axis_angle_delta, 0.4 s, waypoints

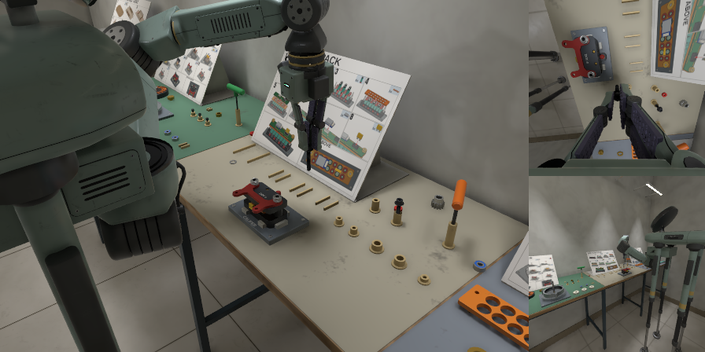R 577 17 195, 2 0 -100, 99 -12 2, 9. Base. Camera 86 -554 572, 48 71 -52, 81 -58 -5

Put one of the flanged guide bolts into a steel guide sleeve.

position: -6.1 2.9 -2.0; rotation: -0.02 0.08 1.00 11.1; gripper: 0.0
base: 0.0 0.0 0.0
